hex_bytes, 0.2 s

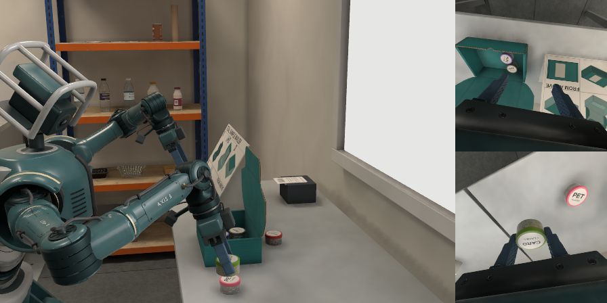R -3 481 1035, 35 94 0, 0 0 100, 50. L -139 393 1552, 41 91 0, -2 0 100, 85. Base. Camera 1414, 0 22 98, 100 1 0

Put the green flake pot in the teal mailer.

7F1A5E7CC7DD8137C5A328008008008008008003AD800800800
